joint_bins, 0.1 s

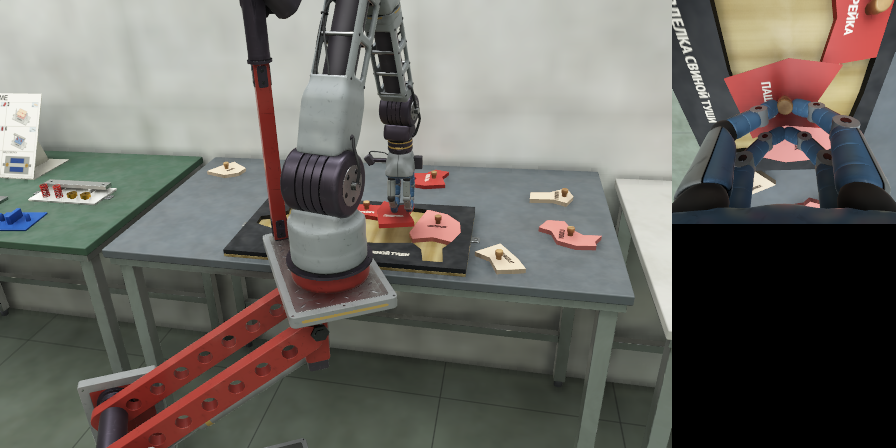R joints -47 23 137 -1 19 -12, 521 268 87, 2 1 -100, 49 87 2, 11, tips 18 -12 146, 18 15 146, -18 5 146, -18 -4 146. Torso joints 443. Base. Camera 50 -1024 739, 20 87 -45, 97 -25 -6

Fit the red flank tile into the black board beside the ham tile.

127 133 129 122 123 137 0 128 128 128 128 128 128 128 128 128 128 128 128 128 128 128 128
